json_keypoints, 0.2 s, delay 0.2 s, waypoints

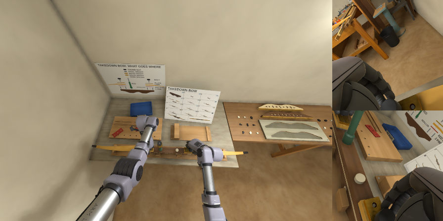R 440 -174 114, -1 0 -100, 78 63 0, 30, tips 15 25 124, 23 70 125, 5 70 125, -11 40 66, -27 38 60. L 454 136 114, 0 -1 -100, 98 18 0, 29, tips 15 -24 125, 22 -68 126, 5 -69 125, -11 -40 66, -27 -38 59. Base. Head 0 58. Camera 229 0 968, 53 0 -85, 0 -100 0
{"right": {"points": [440.5, -174.3, 233.7, 420.0, -189.5, 113.8, 459.0, -158.0, 113.7], "thumb": [15.1, 24.5, 124.2], "index": [22.5, 69.7, 125.0], "middle": [5.0, 69.6, 124.7], "ring": [-11.3, 40.0, 65.9], "little": [-27.1, 37.7, 59.6]}, "left": {"points": [453.5, 137.4, 234.1, 478.2, 140.8, 114.2, 430.0, 131.9, 114.0], "thumb": [15.0, -24.5, 124.8], "index": [22.3, -68.0, 125.6], "middle": [5.0, -68.9, 125.4], "ring": [-11.3, -39.9, 66.1], "little": [-27.1, -37.8, 59.3]}, "base": [0.0, 0.0, 0.000], "head": [0.000, 1.011]}

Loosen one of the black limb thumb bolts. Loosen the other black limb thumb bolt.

{"right": {"points": [439.8, -173.4, 234.5, 425.9, -190.9, 114.6, 453.9, -157.1, 114.4], "thumb": [15.1, 27.5, 124.2], "index": [22.5, 65.7, 125.0], "middle": [5.0, 65.6, 124.7], "ring": [-11.4, 40.2, 65.6], "little": [-27.1, 37.7, 59.7]}, "left": {"points": [454.3, 136.8, 234.4, 471.3, 142.5, 114.5, 438.4, 129.8, 114.4], "thumb": [16.0, -38.5, 120.8], "index": [22.4, -62.0, 123.5], "middle": [5.0, -63.9, 123.4], "ring": [-11.3, -39.9, 64.1], "little": [-27.2, -37.8, 58.6]}, "base": [0.4, -0.4, 0.000]}
